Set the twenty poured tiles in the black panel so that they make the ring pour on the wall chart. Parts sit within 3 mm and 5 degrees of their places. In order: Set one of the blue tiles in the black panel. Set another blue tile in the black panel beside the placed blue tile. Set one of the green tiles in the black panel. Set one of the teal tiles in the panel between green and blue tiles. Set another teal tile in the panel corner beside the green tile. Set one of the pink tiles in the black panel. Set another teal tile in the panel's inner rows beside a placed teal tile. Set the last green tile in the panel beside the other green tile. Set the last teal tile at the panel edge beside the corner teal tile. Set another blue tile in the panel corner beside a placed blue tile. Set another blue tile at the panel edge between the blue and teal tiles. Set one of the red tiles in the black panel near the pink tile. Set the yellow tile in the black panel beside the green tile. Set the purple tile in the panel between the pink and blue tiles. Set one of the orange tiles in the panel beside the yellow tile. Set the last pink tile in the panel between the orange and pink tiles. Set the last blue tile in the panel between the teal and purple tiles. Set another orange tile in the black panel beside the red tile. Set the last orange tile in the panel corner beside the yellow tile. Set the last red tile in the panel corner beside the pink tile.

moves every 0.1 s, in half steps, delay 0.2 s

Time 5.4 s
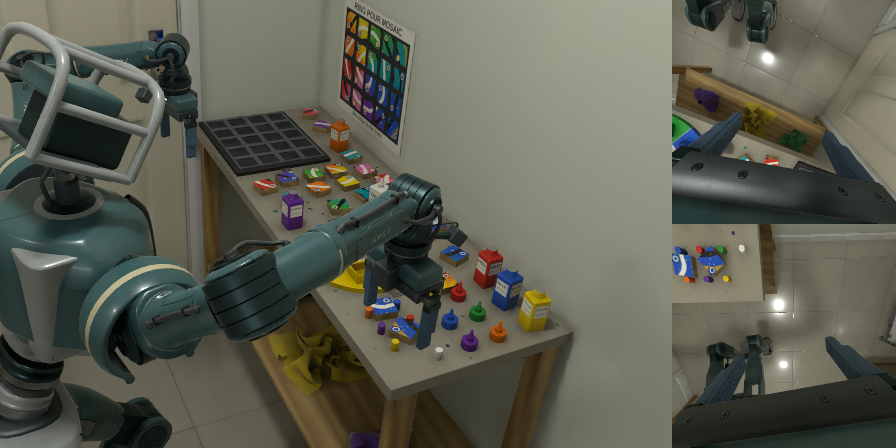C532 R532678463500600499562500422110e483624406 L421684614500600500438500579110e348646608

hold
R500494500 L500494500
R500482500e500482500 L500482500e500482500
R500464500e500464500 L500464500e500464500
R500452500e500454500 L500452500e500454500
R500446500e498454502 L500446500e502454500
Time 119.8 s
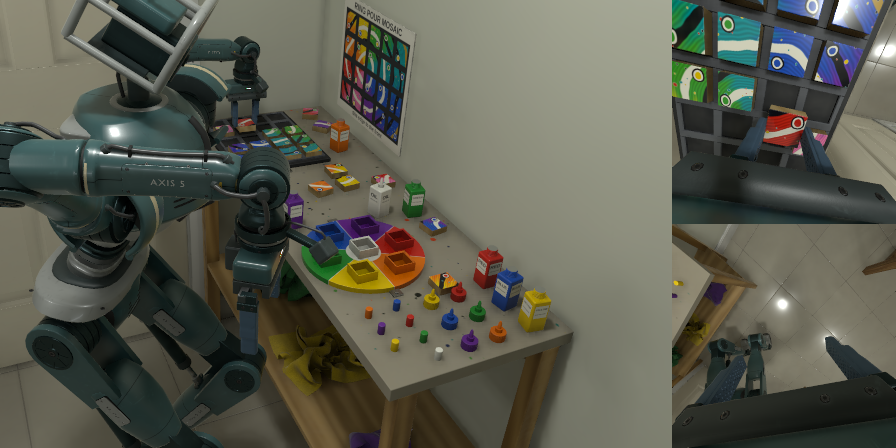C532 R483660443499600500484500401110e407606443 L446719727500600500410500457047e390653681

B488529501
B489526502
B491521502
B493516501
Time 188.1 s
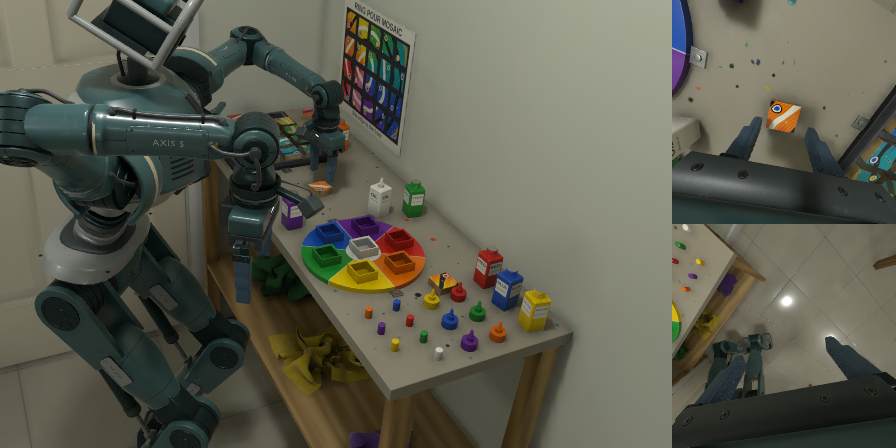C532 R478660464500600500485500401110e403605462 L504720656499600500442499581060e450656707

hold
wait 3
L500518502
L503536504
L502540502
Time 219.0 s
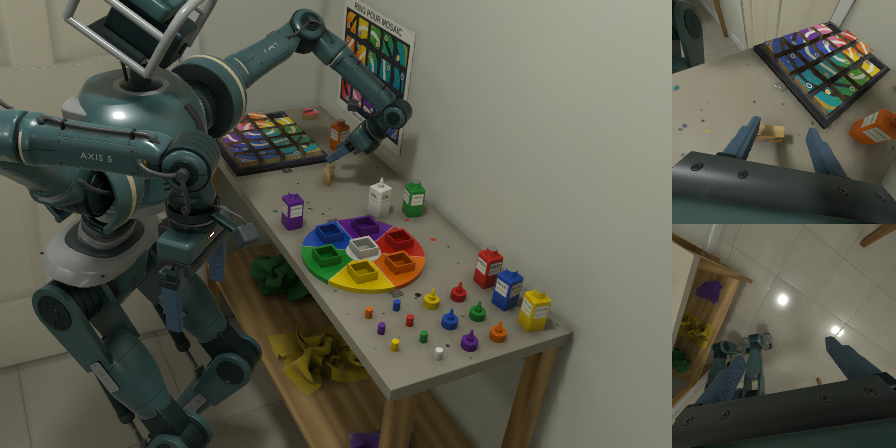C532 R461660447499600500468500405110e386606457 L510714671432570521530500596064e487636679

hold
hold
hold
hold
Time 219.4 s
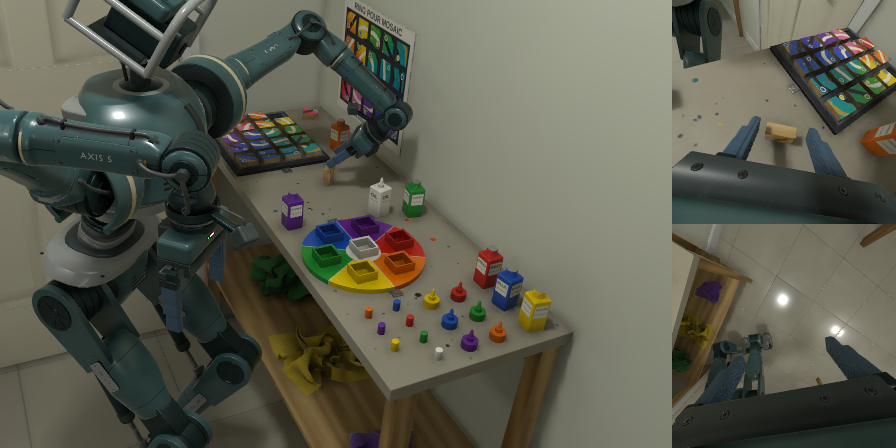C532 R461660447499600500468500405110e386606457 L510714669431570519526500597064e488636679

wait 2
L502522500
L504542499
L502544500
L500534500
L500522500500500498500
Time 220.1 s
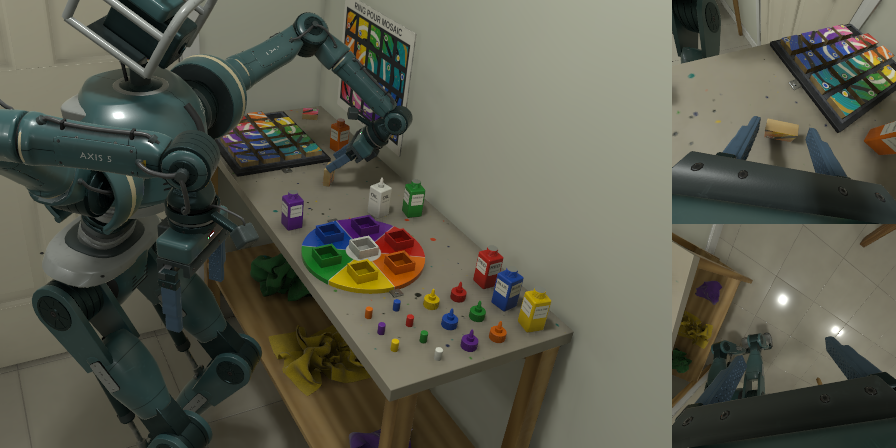C532 R461660447499600500468500405110e386606457 L511720669431570519526500596064e491638677

L500512500500500498476
L500506500
hold
hold
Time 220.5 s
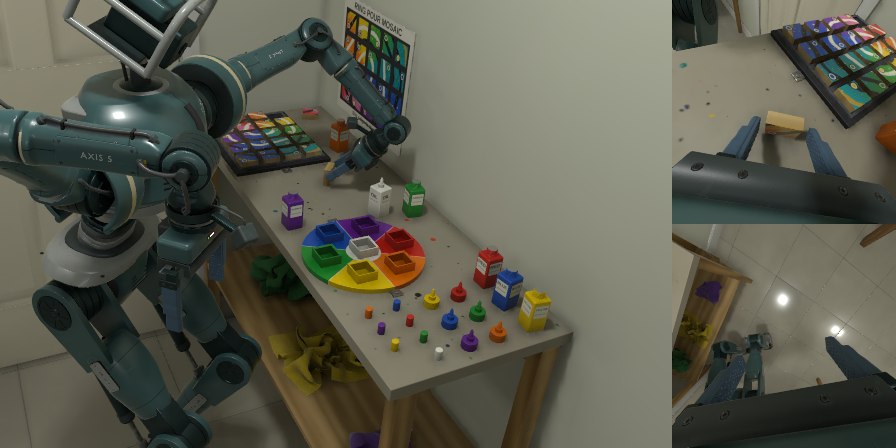C532 R461660447499600500468500405110e386605457 L510724669432571519526500597058e492639676

hold
hold
L500500500500500500492
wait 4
L500488500
L500476498
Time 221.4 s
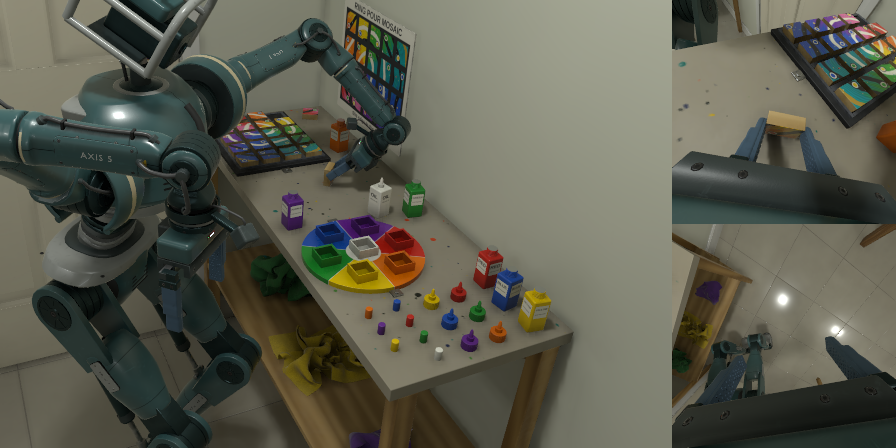C532 R461660447499600500468500405110e386605457 L510724669432571519526500597047e492639676

L500466498
L500462500500500498500
L504472499496500491500
L505486497494500479500
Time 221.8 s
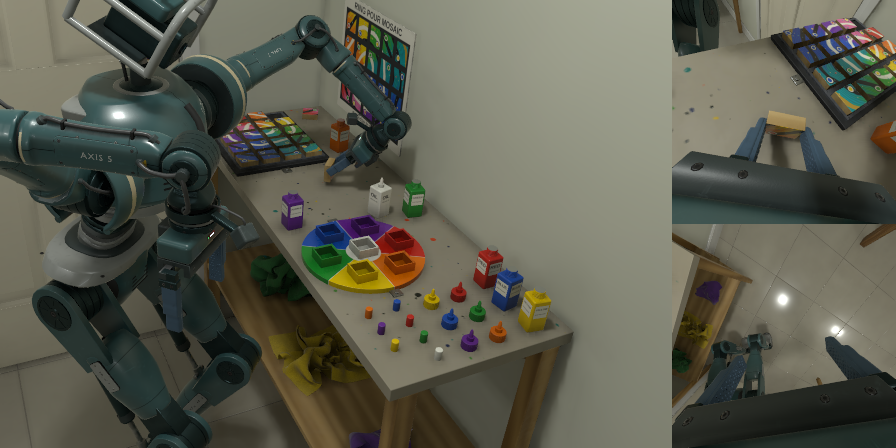C532 R461660447499600500468500405110e386605457 L511719669432571519526500596047e489637678

L507498494491500469500e439522552
L509502492490500463500e424558565
L509504492490500461500e414606567
L512504487487502460500e416654550
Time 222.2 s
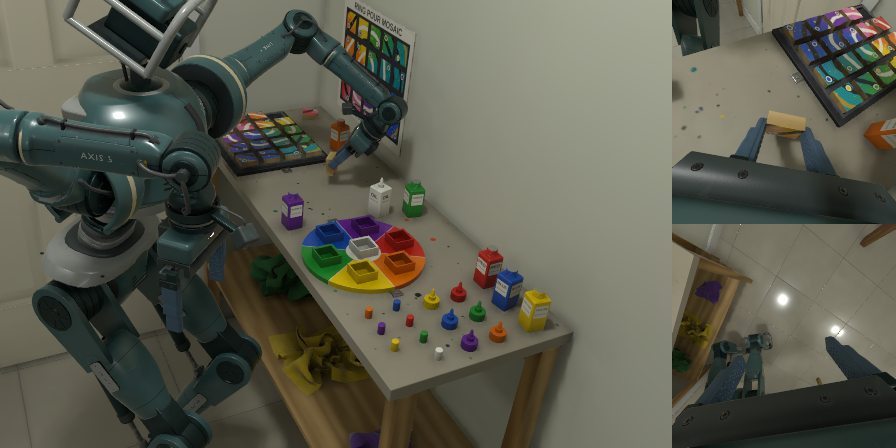C532 R461660447499600500468500405110e386606457 L512716668446583515526500596047e476642689

L515508485486502454500e421676523
L516508487485500446500e418658501
L514508489486498442500e412620492
L518508486482498434500e400582490
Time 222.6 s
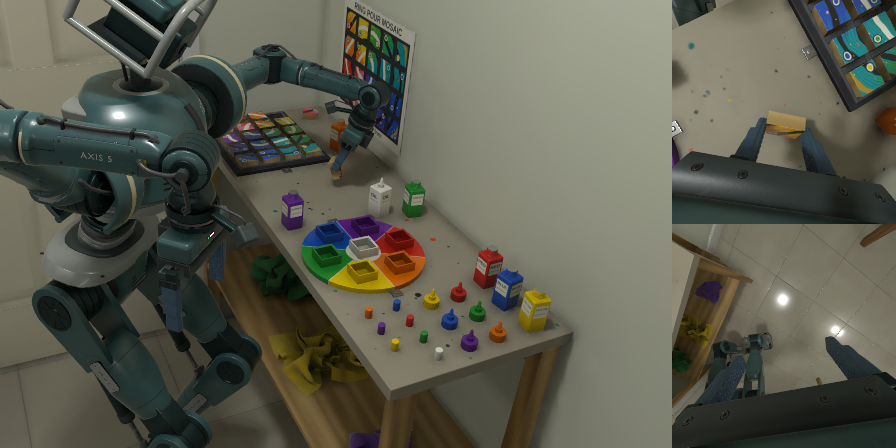C532 R461660447499600500468500405110e386606457 L515717665477597506527501596047e458676695

L523508483478500423500e375576481
L525510483476500415500e354594455
L523512483478500417500e358600426
L517516484481500430500
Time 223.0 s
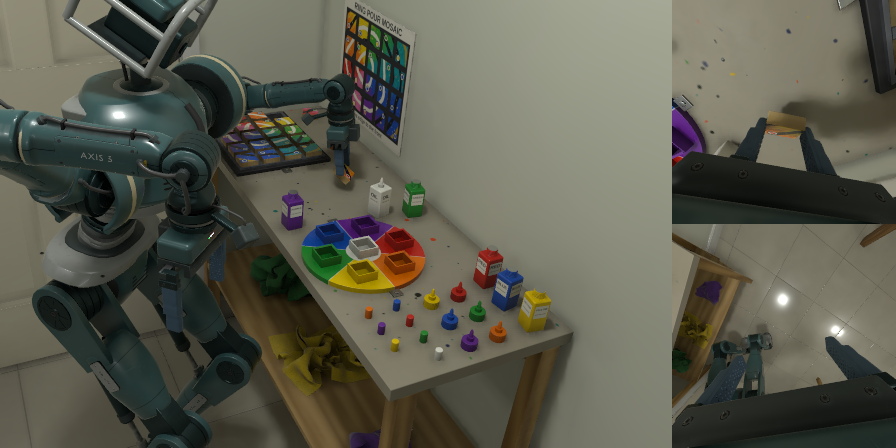C532 R461660447499600500468500405110e386606457 L519718662529595491527501596047e433695690

L510520490489500455500
L507520494493500477500
L504514497496500491500
hold
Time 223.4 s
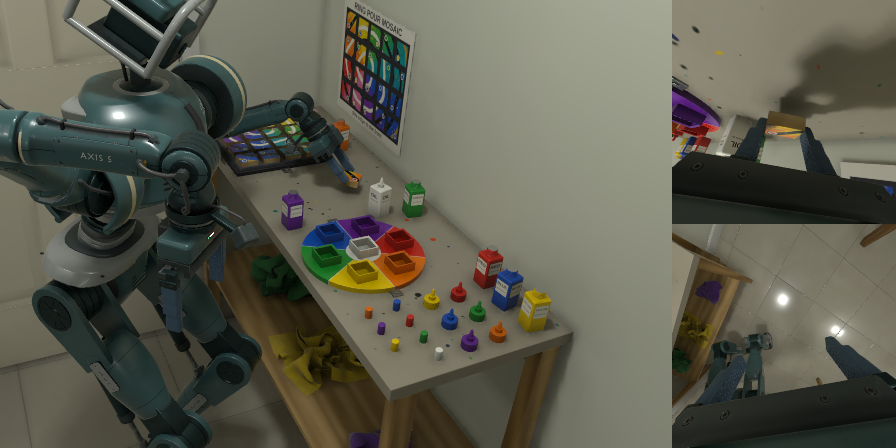C532 R461660447499600500468500405110e386606458 L522721659566573482527499596047e415708676

hold
hold
hold
hold
hold
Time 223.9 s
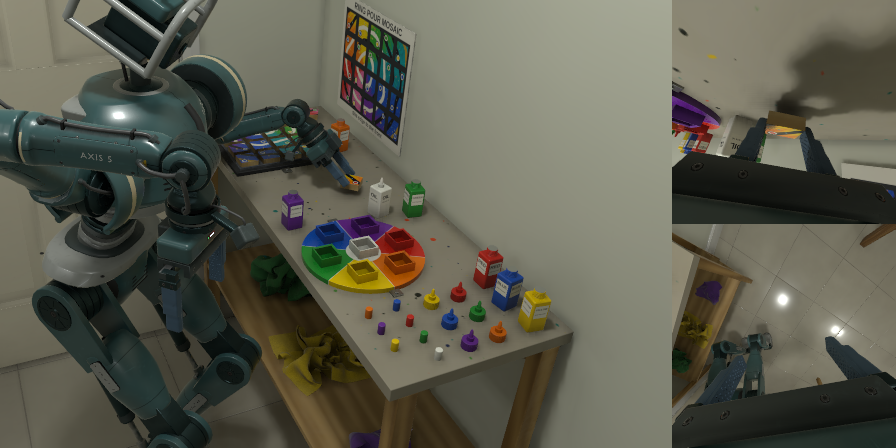C532 R461660447499600500468500405110e386606458 L523723659568571481526500596047e414708675

L500512498
L500522498
L500524500
L500520500
L500514500
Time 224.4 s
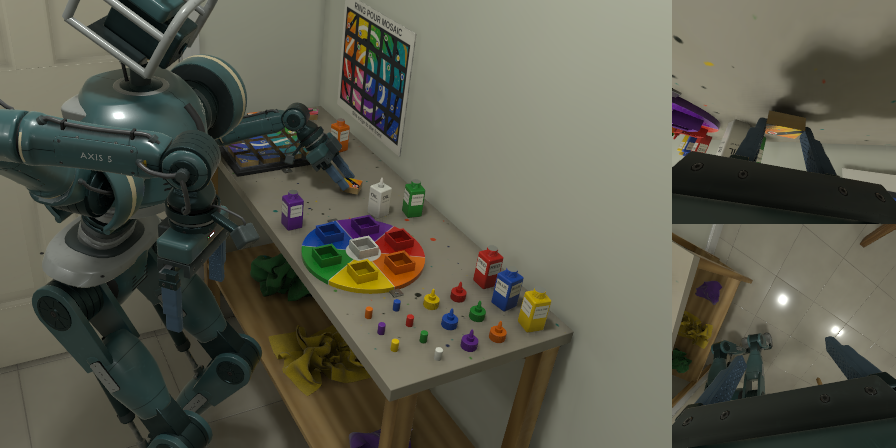C532 R461660447499600500468500405110e386606458 L523726659568571481526500596047e413709674

L500510500
hold
L500510500498500502517
hold
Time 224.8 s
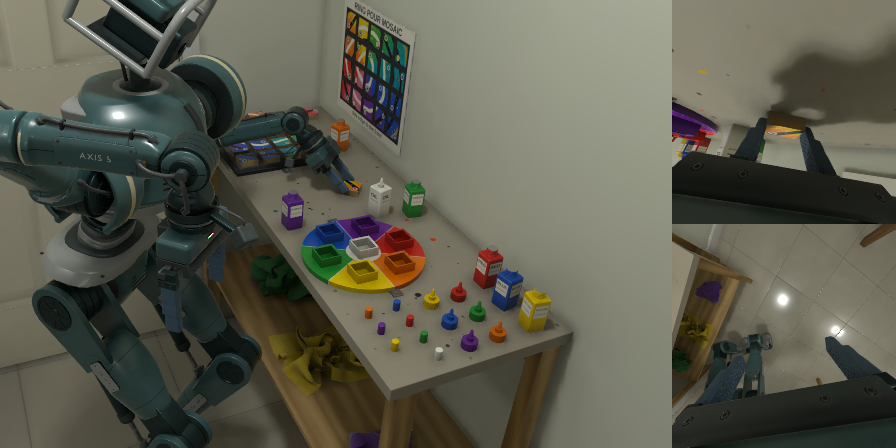C532 R460660447500600500468500405110e386606457 L523727659569570482526499596047e412709673

hold
hold
L500496500
L500486500
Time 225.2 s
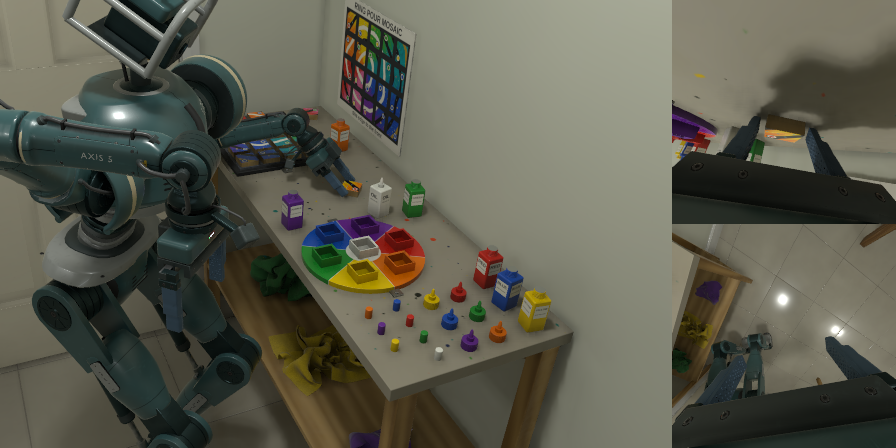C532 R461660447499600500468500405110e386606458 L523728659568571481526500596064e412710673

L500474500
L500460500
L500454500
L500460500
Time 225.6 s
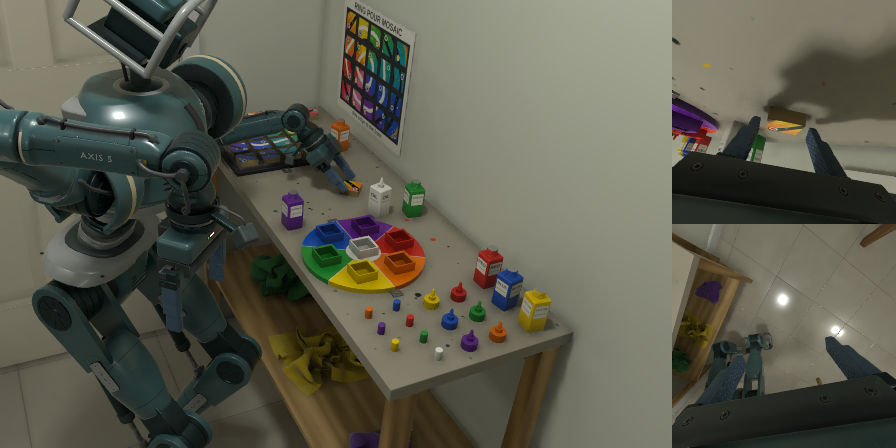C532 R461660447499600500468500405110e386606458 L523723659568571481526500596064e414708675

L500472500
L500486500
hold
hold
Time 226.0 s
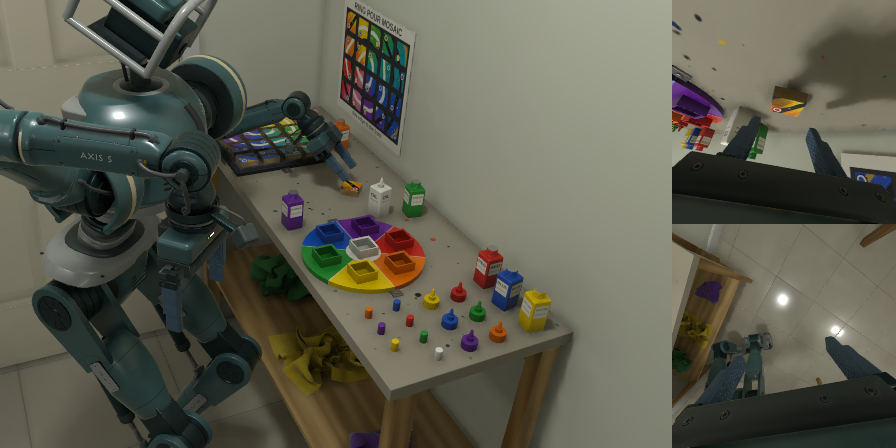C532 R461660447499600500468500405110e386606458 L522717659568571481526500596064e416707677

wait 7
L502500500502504502500
L505502497507512503500
L509504492513520505500
L510506490518530507500
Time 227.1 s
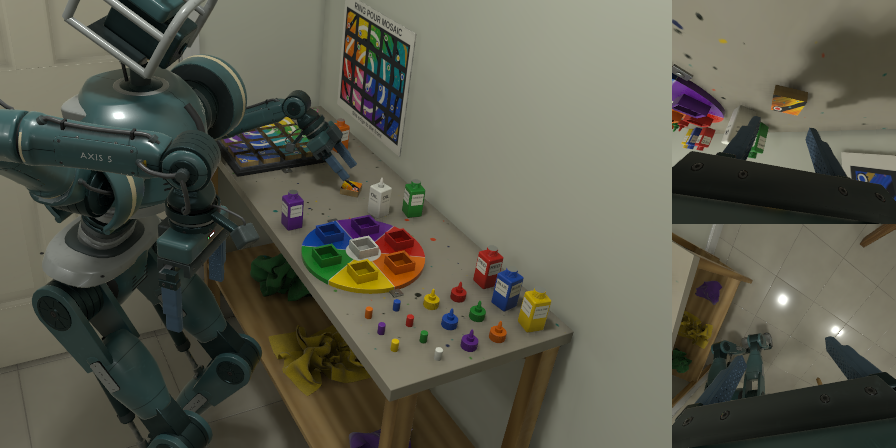C532 R461660447499600500468500405110e386606458 L523717659567571481529499596064e417706679

L512506487520538510500
L512506489525542513500
L512506489530548514500
L512504489530554514500
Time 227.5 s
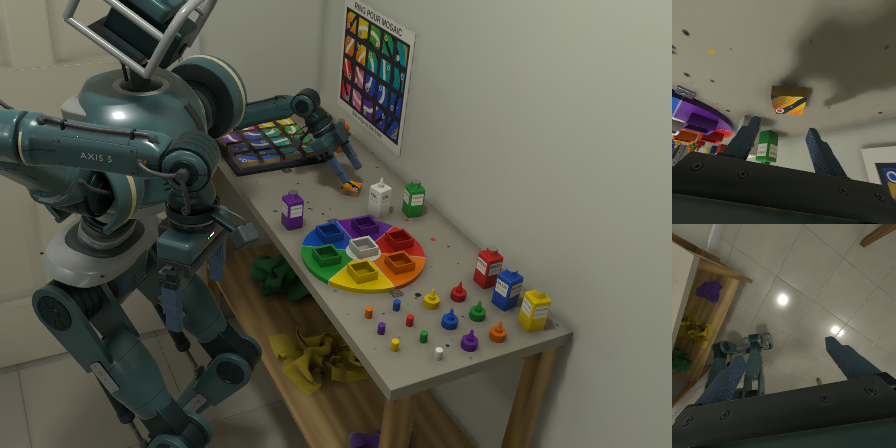C532 R461660447499600500468500405110e386606458 L525718656558578476551488585064e425699687

L512502491530558516500
L511500494532560518500
L509496496532560518500
L508492498528558519500
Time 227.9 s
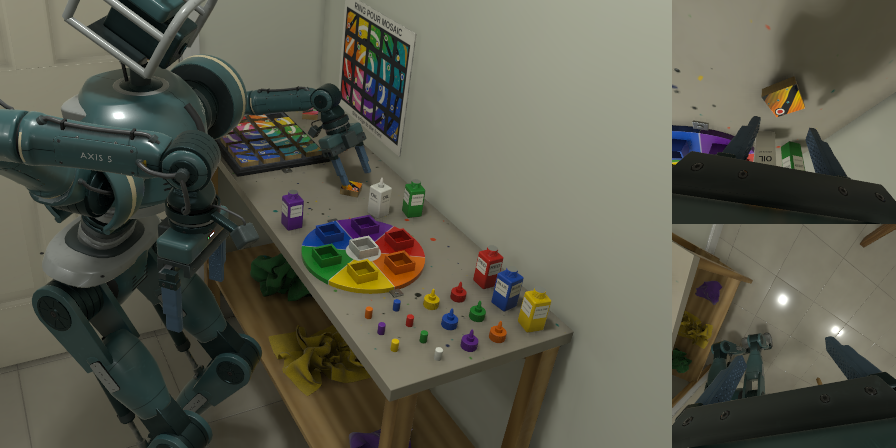C532 R461660447499600500468500405110e386606458 L528719654538589477581479554064e440686695

L508488498526556519500
L508484500524552517500
L506482501522546518500
L505484503520540516500
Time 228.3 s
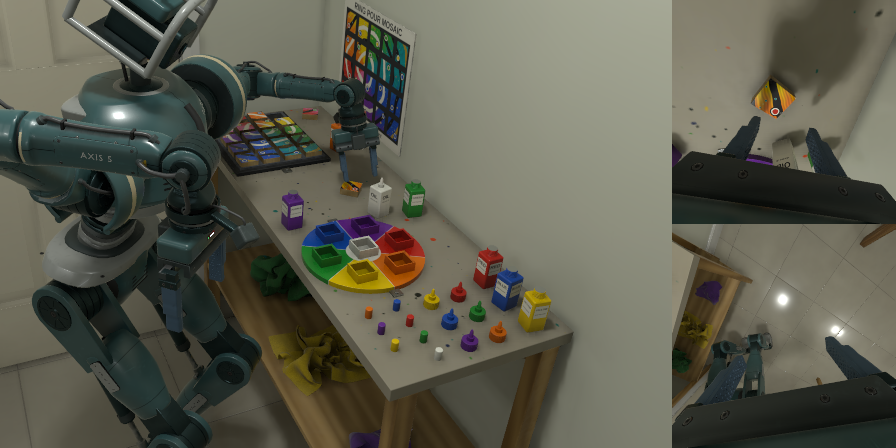C532 R461660447499600500468500405110e386606458 L529717654517597485598484510064e456671697

L506484501517534513500
L504486501513528512500
L504488501508520509500
L502494502505512505500
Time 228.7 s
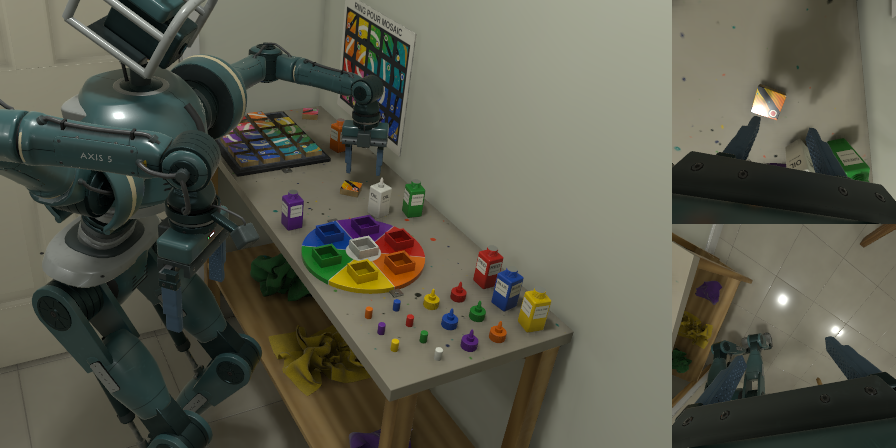C532 R461660447499600500468500405110e386606458 L531714654504600497598496480064e466659695

L500498500
hold
L500500500500500500500
hold
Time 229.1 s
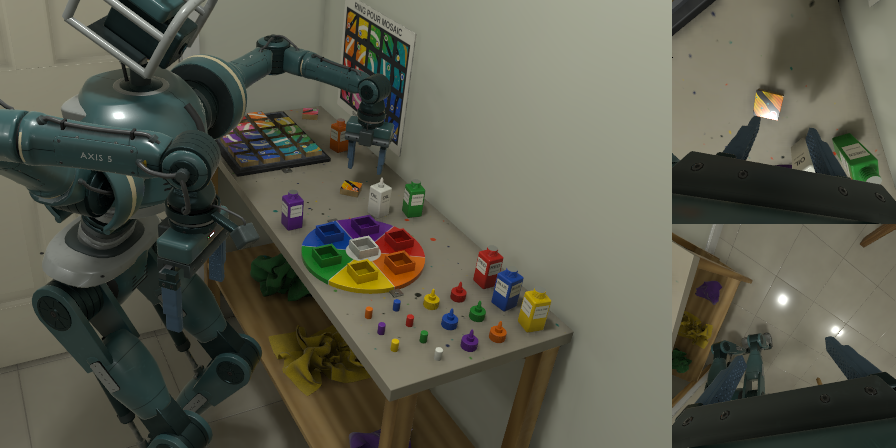C532 R461660447499600500468500405110e386606458 L531713654500600500596500473064e467657695

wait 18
L500500498
hold
hold
hold
hold
hold
hold
hold
hold
L502500500
hold
L500500500
hold
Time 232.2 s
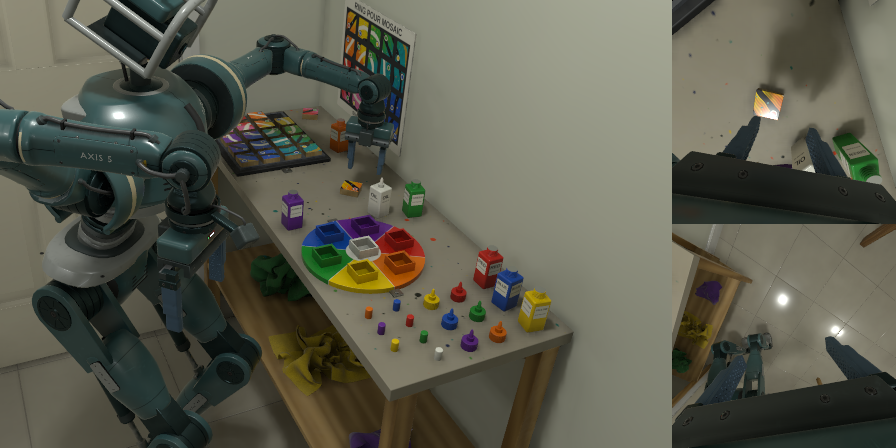C532 R461660447499600500468500405110e386606458 L531713654500600500596500473064e468656695

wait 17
L500500502
hold
hold
hold
hold
hold
hold
hold
hold
hold
L500500498500502500500
L499502496
L499502496500502500500
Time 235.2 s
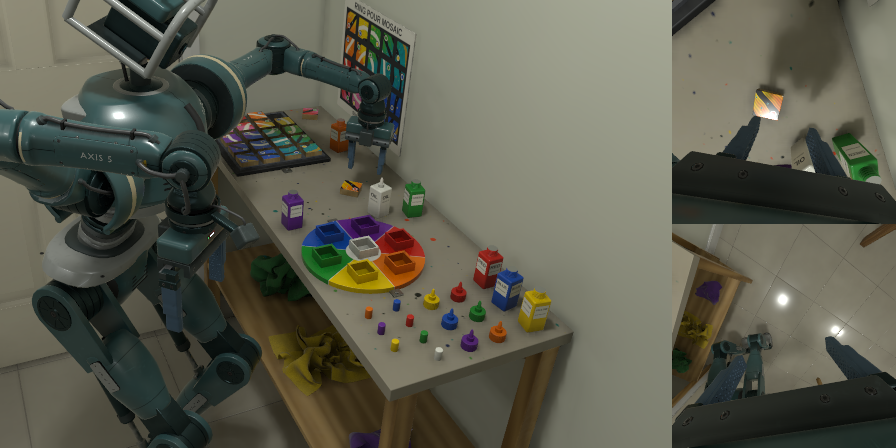C532 R461660447499600500468500405110e386606458 L531713654500600500596500472064e468656695

L499502496500502500500
L499502494500504500500
L499504494502504500500
L499504494
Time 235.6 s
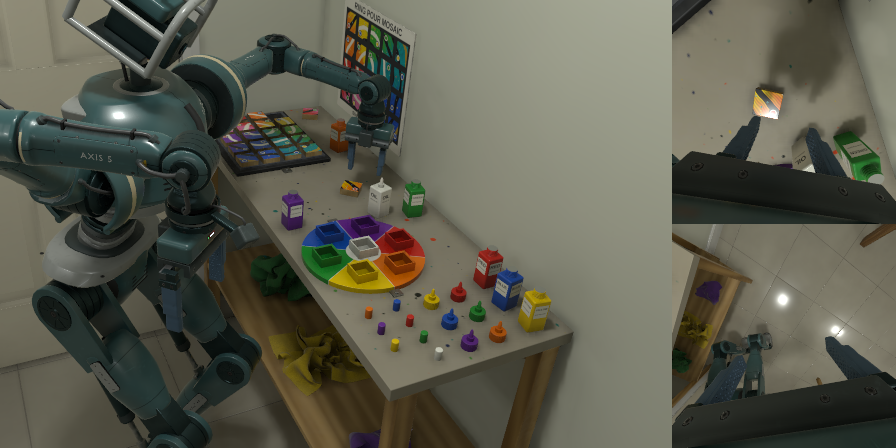C532 R461660447499600500468500405110e386606458 L531713653500600500596500470064e468656694

L497502496502502500500e502496498
L498502498500504500500e500498500
L496504501500504500500e498502500
L494504501502502500500e496508501
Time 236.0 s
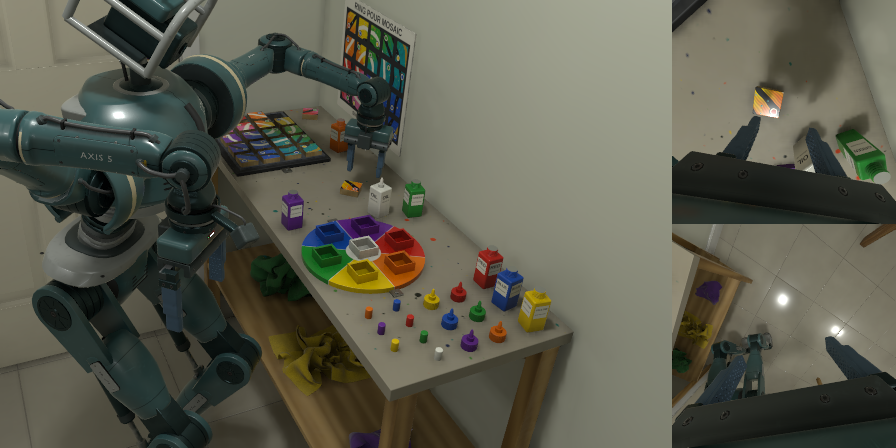C532 R461660447500600500468500405110e386605457 L530714652500600501595500468064e468655694

L495504503e495512503
L493504506e491516504
L491504508
L492504510
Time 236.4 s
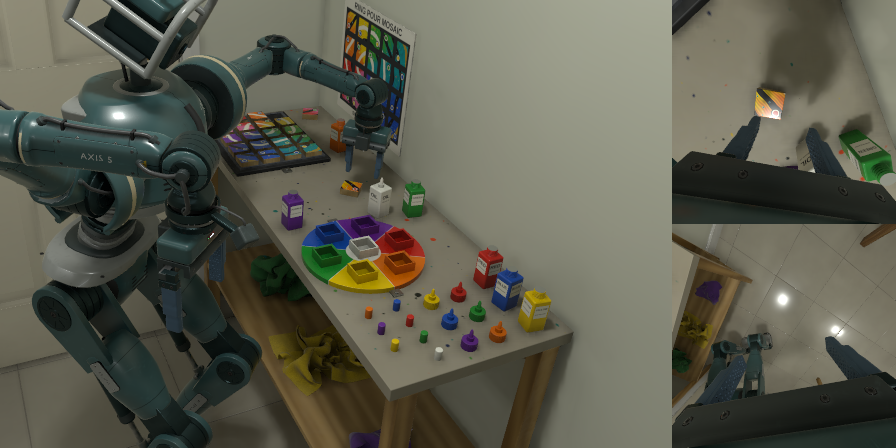C532 R461660447499600500468500405110e386606458 L529715653501600502595500467064e467657695

L490504510502498500500
L490506510
L488506513500498500500e484558499
L488508511498496500500
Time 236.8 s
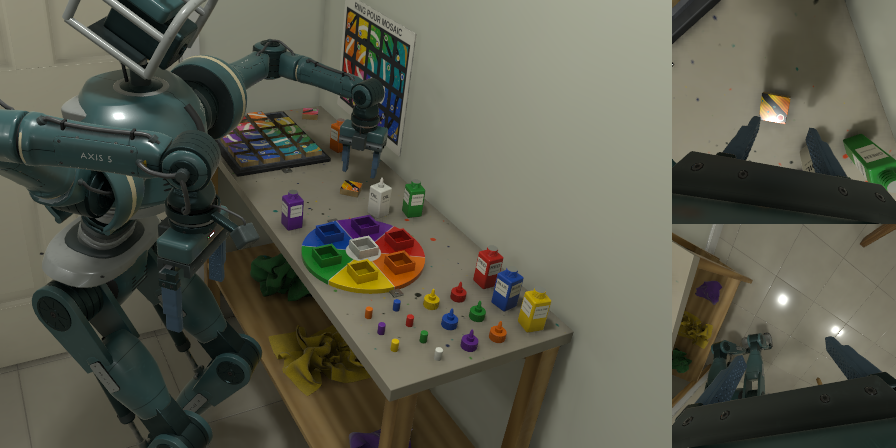C532 R461660447499600500468500405110e386606458 L527716655501600503595500468064e464661696

L489508506
L489508508498498502500
L489506508498498500500
L489508506498496500500
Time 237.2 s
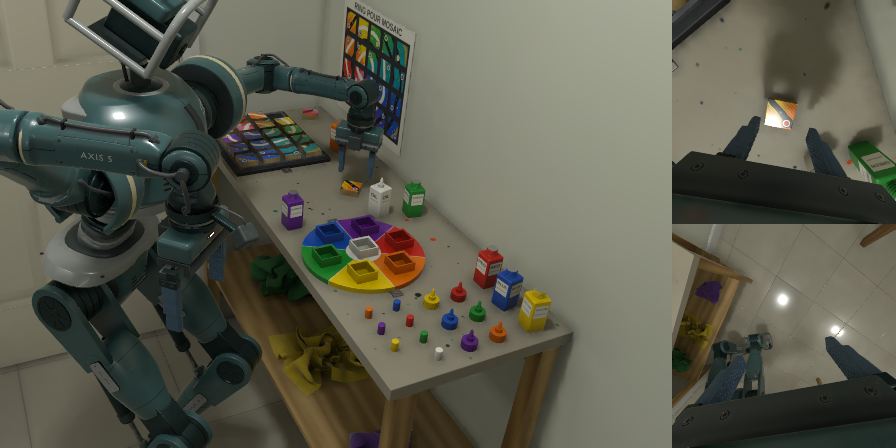C532 R461660447499600500468500405110e386606458 L525717657500600502595500470064e461671696

L493506506
L495504505
L496504503498500500500
hold
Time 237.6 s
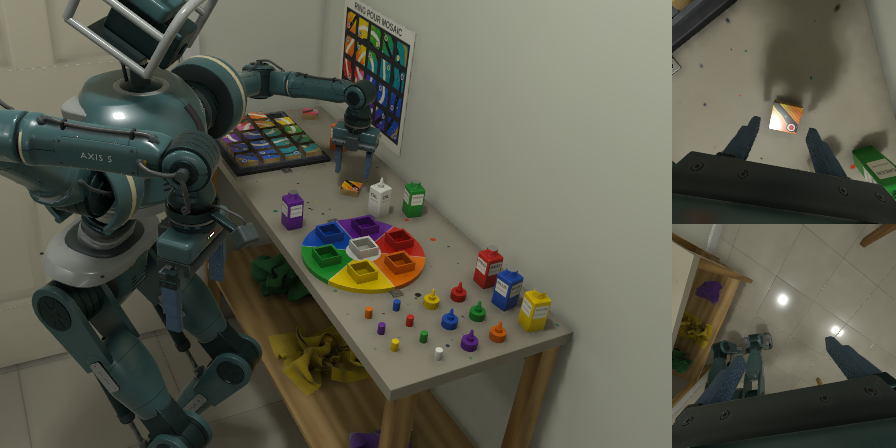C532 R461660447499600500468500405110e386606458 L523718659500600501596500472064e458675695

hold
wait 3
L502500498
L503500493 B499501502
L506500489 B498502504
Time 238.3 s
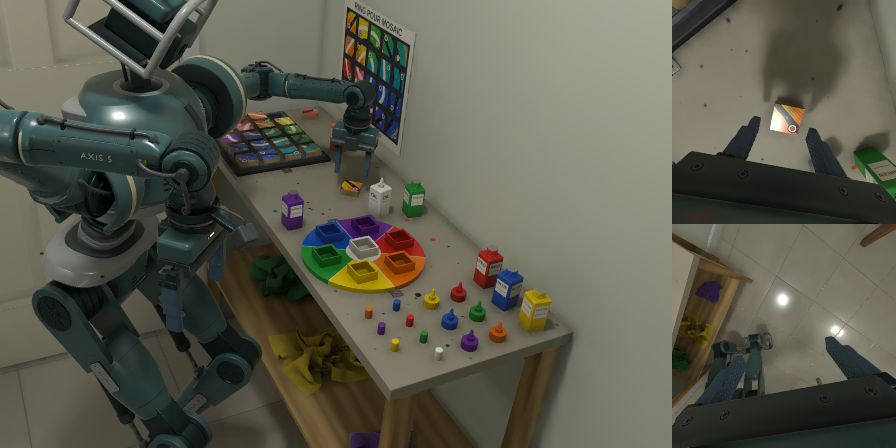C532 R461660447499600500468500405110e386606458 L523719659500600500596500472064e458675695

L509500486500502500500 B497503505
L513500483 B497503506
L514500481500504500500 B496503507
L515500476 B496504508
